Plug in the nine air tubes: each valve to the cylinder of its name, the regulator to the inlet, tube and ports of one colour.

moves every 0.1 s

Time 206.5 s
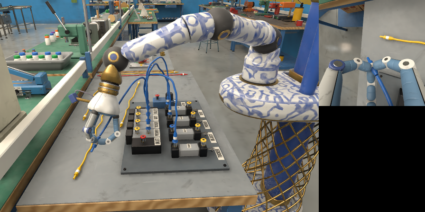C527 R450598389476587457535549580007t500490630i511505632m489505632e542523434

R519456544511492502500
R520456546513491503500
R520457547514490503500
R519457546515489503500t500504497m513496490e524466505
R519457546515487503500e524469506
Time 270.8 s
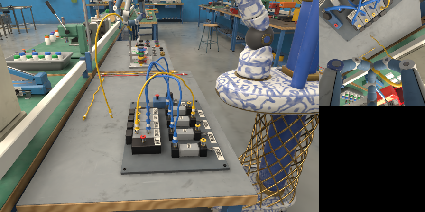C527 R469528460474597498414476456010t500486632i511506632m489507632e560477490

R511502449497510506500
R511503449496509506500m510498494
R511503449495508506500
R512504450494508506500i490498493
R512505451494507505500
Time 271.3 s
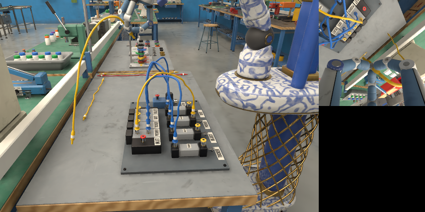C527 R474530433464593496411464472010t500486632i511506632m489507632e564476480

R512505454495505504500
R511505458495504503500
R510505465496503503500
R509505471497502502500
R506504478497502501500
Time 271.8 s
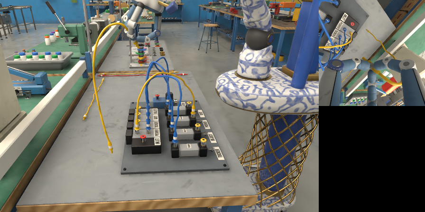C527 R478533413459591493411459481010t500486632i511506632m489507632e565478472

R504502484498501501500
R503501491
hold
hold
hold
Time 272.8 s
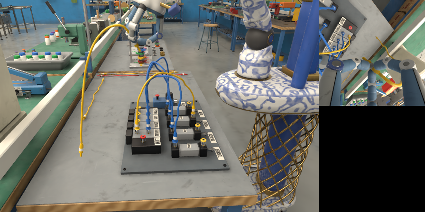C527 R479533410459591492411458482010t500486632i511506632m489507632e565479470

hold
hold
hold
hold
hold
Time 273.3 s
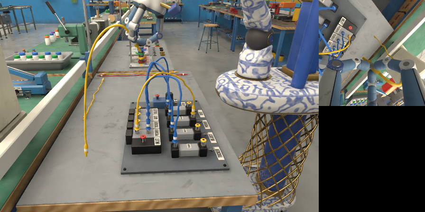C527 R479533410459591492411458482010t500486632i511506632m489507632e565479470

hold
hold
hold
hold
hold
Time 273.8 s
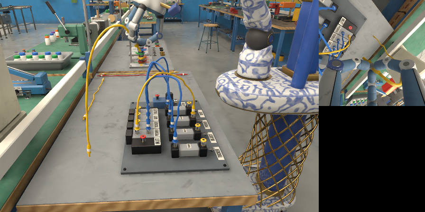C527 R479533410459591492411458482010t500486632i511506632m489507632e565479470

hold
hold
hold
hold
hold
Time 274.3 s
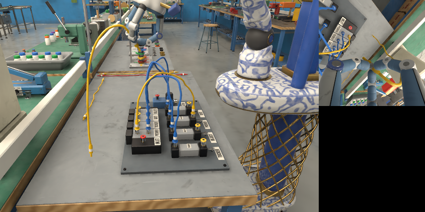C527 R479533410459591492411458482010t500486632i511506632m489507632e565479470

hold
Rm510497493
hold
hold
hold
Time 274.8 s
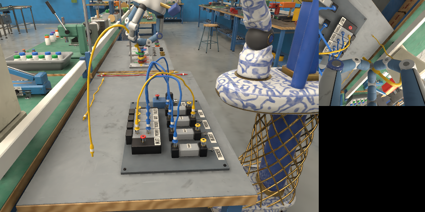C527 R479533410459591492411458482010t500486632i511506632m489507632e565479470

hold
hold
hold
hold
hold
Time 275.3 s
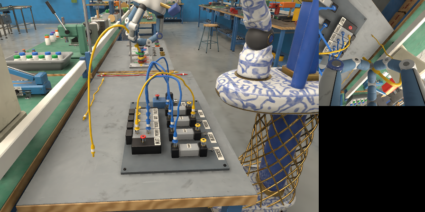C527 R479533410459591492411458482010t500486632i511506632m489507632e565479470

hold
hold
hold
hold
hold
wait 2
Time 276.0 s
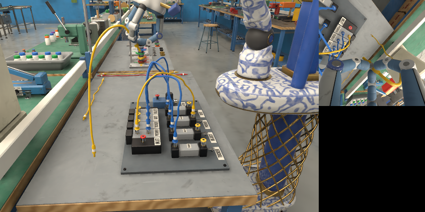C527 R479533410459591492411458482010t500486632i511506632m489507632e565479470

hold
hold
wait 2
R499508497i490498494
R499518493
R504526487501502501500
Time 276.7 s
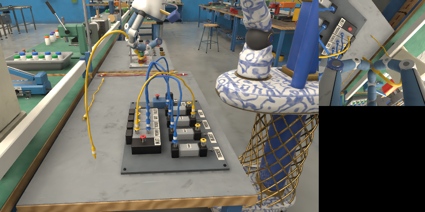C527 R479538408459591492411458482010t500486632i511506632m489507632e564480469

R512529484503505501500
R523532479507512504500
R533535475510518508500
R542536474511519515500
R547537476510517522500e535514459
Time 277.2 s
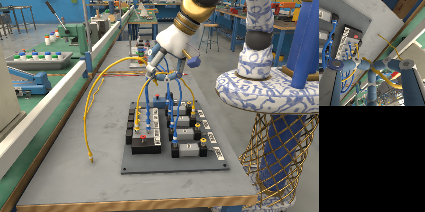C527 R494556397447583516416447497010t500486632i511506632m489507632e571486453

R549539483503509526500e543505471
R550542490496500526500
R549543500490491519500
R547543507487487511500
R543543514488489504500
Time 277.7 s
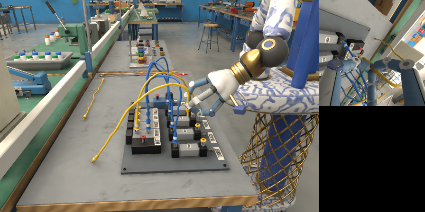C527 R518577394421562502438421501010t500486632i511506632m489507632e593485445

R539541518492492500500
R531537522
R521530526499499499500
R513526524
R508523520
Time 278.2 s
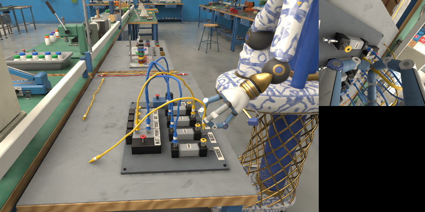C527 R530595404422562495438422501010t500486632i511506632m489506632e602486443

R504520512m509497494
R502516505
R500510502t500501500
hold
hold
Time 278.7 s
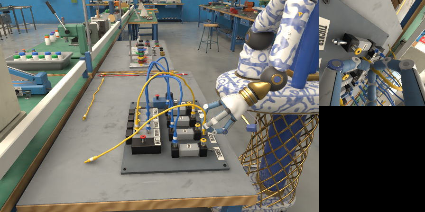C527 R531600406422562495438422501010t500486632i511506632m488506632e603489439

hold
hold
R501505497501500498500m510498494
R503509495502500497500
R502510497502500498500
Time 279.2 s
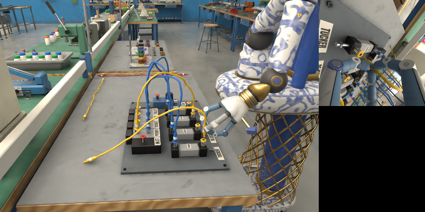C527 R532603405423564496436423500010t500486632i511506632m489506632e602490438

R501508499
R498506502
R496505502
R497504502
R500503500
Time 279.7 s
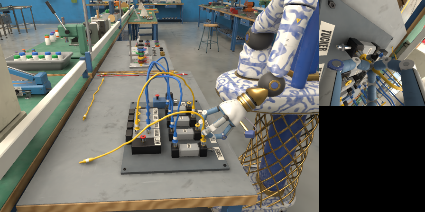C527 R531606406424564496436423500010t500487632i511507632m489506633e602493436

R501502500
hold
hold
hold
R500501500501500492500
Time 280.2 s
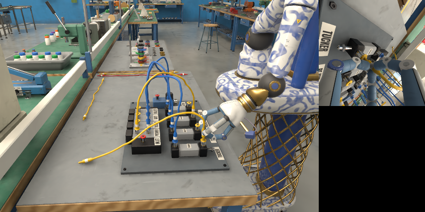C527 R531606406424565496435424500010t500487632i511507632m489507632e602493436

R500501500501500484500
R499500500501500480500t500502498i493495495m508495495
R499500499501500479500t500502497
R500500498501500479500
R499500499501500479500t500501499
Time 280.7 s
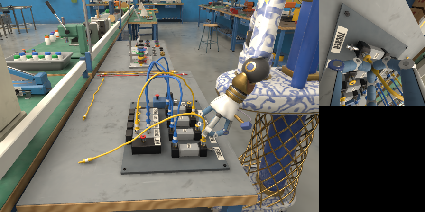C527 R532607405451587498413451499008t500489629i512505632m488505632e586486446

R499500499501500479500m508497495
R499500499501500479500
R499501499501500479500
R500501499501499479500
R500501499501499479500
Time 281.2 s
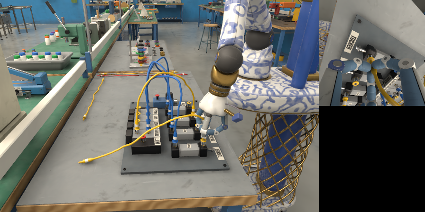C527 R532607405485599499401485497008t500489629i512503632m488505632e565487458

R500501500502500480500
R500501500501500487500
hold
hold
hold
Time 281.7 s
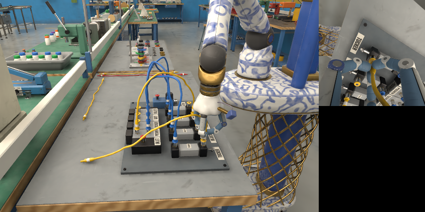C527 R532607405500600500400500497008t500489630i512503632m488505632e555491462

hold
hold
hold
hold
hold
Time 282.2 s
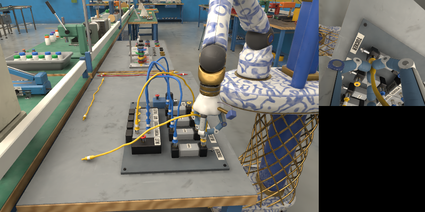C527 R532607405500600500400500497008t500489630i512503632m488505632e555491462

hold
hold
hold
hold
R500501501t500503498i489498493m512495492
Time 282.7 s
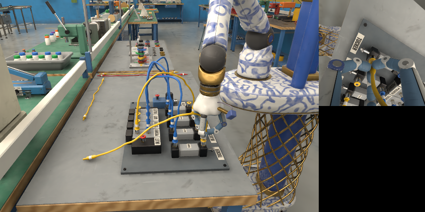C527 R532607405500600500400500497008t500489630i512503632m488505632e555491462

R499501503t500504497i487497491m513494490
R499502503t500504497
R500504502m514494490
R500505501
R501506501
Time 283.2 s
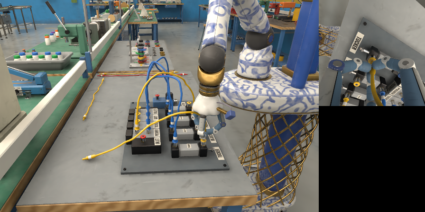C527 R532607406499600500400499497007t500490629i512503631m488504632e555491462

R501506501
Ri487496492
hold
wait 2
Rt500508495i482492486m520492484
R500502501t500511492i478490480m524489478
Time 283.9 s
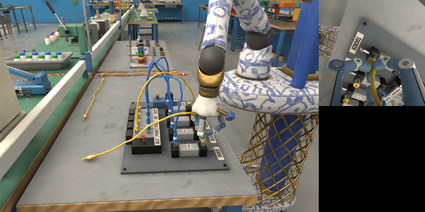C527 R532608406499600500400499497007t500490628i512503631m488504632e554491462

R500503501i477489479m525489477
R500505500t500511492
R501506500
R501508501
R501509501
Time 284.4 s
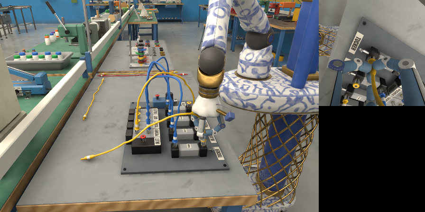C527 R531609406499600500400499497007t500491628i512504631m488504632e554492461

R501511501
R501513501
R501513501
R500510501
hold
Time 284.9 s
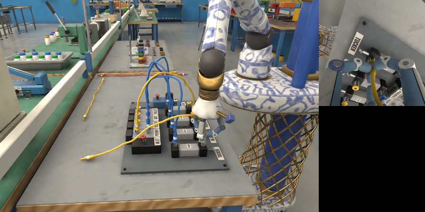C527 R532610406499600500400499497007t500490628i512504631m488505631e554492461

R500507500
R500505500t500509495i481492486m519491485
Rt500503498i493497496m507496496
Rt500499500i499500500m501500500
Rt500498500i501501500m499501500
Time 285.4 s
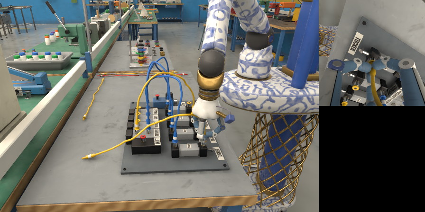C527 R532611406499600500400499497007t500490627i512503631m488504631e554493461

Rt500498500i502501500m498501500
Rt500497500i502502500m498502500
Ri502501500
Rt500499500
R500499501t500497503i503503501m497503501
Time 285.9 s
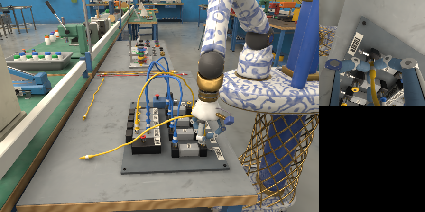C527 R532612406500600500400500497014t500486628i514505631m485506632e554493460

R500495501t500492504i505505501m495505501
R500491500i505505501
R501493500t500494502i504504501
hold
R500500500
Ri500501500
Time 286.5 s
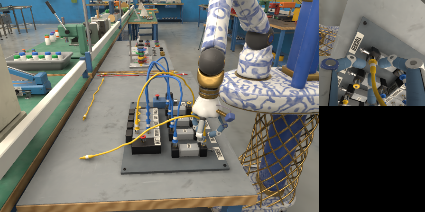C527 R532609406500600500400500497029t500478632i520511633m481511633e554492461

R501499500
R506492501
R511484500
R516476499
R517469497500498500500
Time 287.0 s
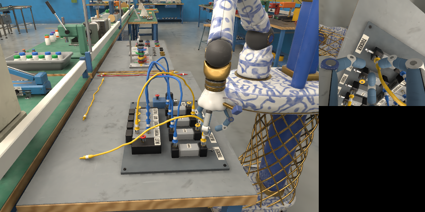C527 R537602406499600500400499497029t500477632i520511633m481511633e558488463

R511462489500491501500
R503457480501482502500
R493461473502475504500
R485466471502470505500e495507494
R479474474502468505500
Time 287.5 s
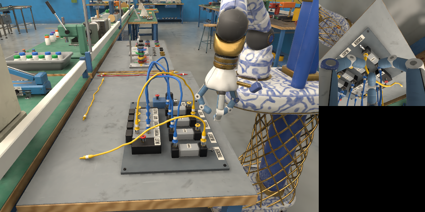C527 R534582394493600501409494458029t500477632i520511633m481511633e562484464

R474479478503467505500
R471485483504468506500
R470489486504468506500
R468493491504468506500
R468496494505468506500
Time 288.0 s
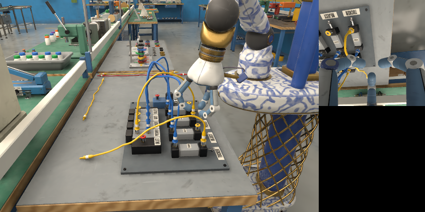C527 R518575387483598502448492415029t500477632i520511633m481511633e556491460

R468499497506468506500
R469501499507468506500
R469503501507469506500
R469504502508469506500
R470505504508469506500
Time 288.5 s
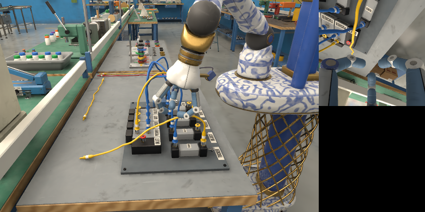C527 R502576388472596502503503400029t500477632i520511633m481511633e551497459

R471506505509469506500
R471508507510469506500
R470510508511469506500e487511505
R471511510511469506500
R471513512512470506500
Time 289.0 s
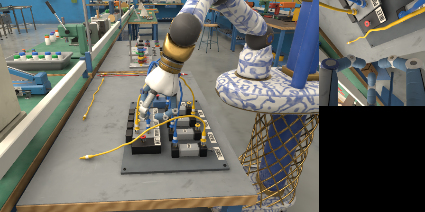C527 R486581392462592502553524419029t500477632i520511633m481511633e544502461

R473514514513471506500
R472516515513470505500
R472518517513471505500
R473521518514472506500
R474526518514473506500
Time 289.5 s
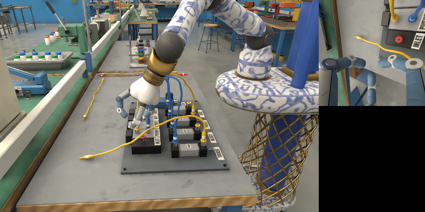C527 R471591401452588503582546464029t500477632i520511633m481511633e539507465

R476529516513475505500
R483530512511480504500
R491528507509485503500
R497524502505491502500e495513498
R499518501502496501500e496510499
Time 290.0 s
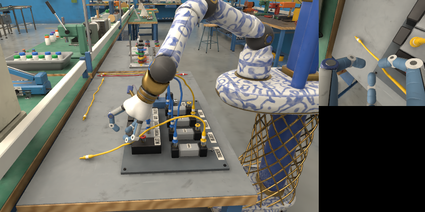C527 R465605405447585502585553496029t500477632i520511633m481511633e535514465

R500510500e498505499
Re500501499
hold
hold
hold
B505500500
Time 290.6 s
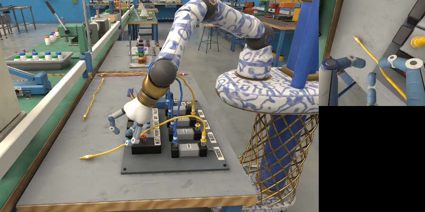C527 R465607405447585502585553496029t500477632i520511633m481511633e534515465

B515500500
B525500500
B532499501
B534499501
B533499501
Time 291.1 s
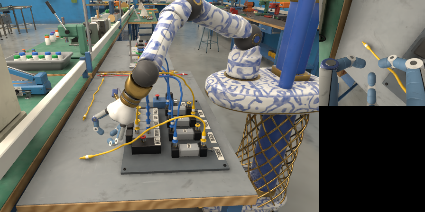C527 R451607405447585502585553496029t500477632i520511633m481511633e522515465

B529500500
B523500500
B513500500
hold
hold
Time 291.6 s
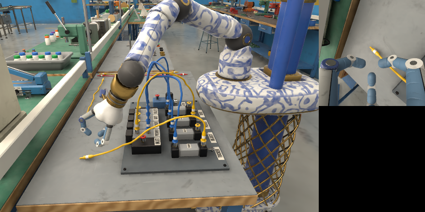C527 R443607404447585502585553497029t500477632i520511633m481511633e512515464

hold
hold
hold
hold
R505494501
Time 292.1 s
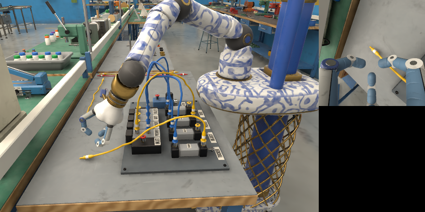C527 R443606404447585502585553497029t500477632i520511633m481511633e512515464

R508491502
R507498502
R502510502
R497519501
R494520501
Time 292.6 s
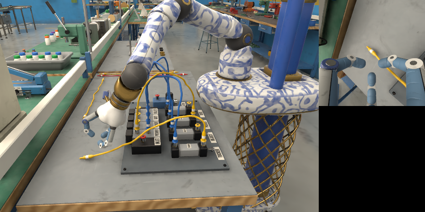C527 R444610405447585502585553497029t500477632i520511633m481511633e513515464

R494517500
R495513500
R497507500
R499502500
hold
hold
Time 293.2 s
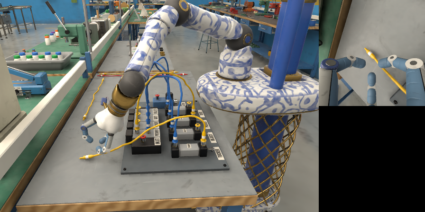C527 R443614405447585502585553497029t500477632i520511633m481511633e511519463

hold
hold
R488508500
R477517499
R477523499500499500500
R485522500
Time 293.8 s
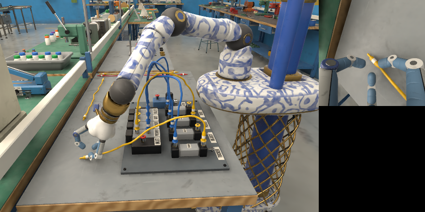C527 R435621405448585502585552497029t500477632i520511633m481511633e509527461

R493518500
R497515500
R500511500
R500507501
R500504501
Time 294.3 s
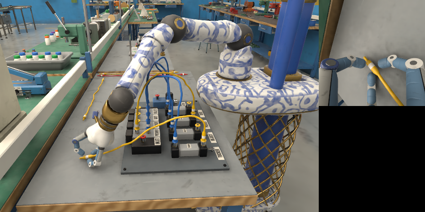C527 R434627405447585502585553497028t500477632i519511632m481510632e509533460

hold
Rt500503501i498500501m502500501
Rt500505501i497499501m504499501
Rt500505500i496499501m504499501
Rt500504500i496499501m504499501
Rt500504500i496499501m505499501
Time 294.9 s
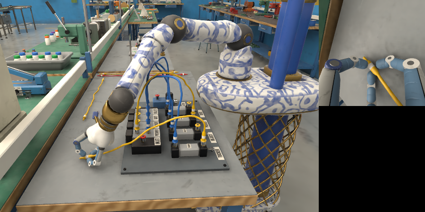C527 R434627405447585502585553497019t500483633i516508632m484508632e509533460

Rt500504500i496498501m505499500
Rt500499500i496498500m505498500
Ri495498500m503499500
Rt500500499i498500499m502500499
Rt500504498i496499497m504499497
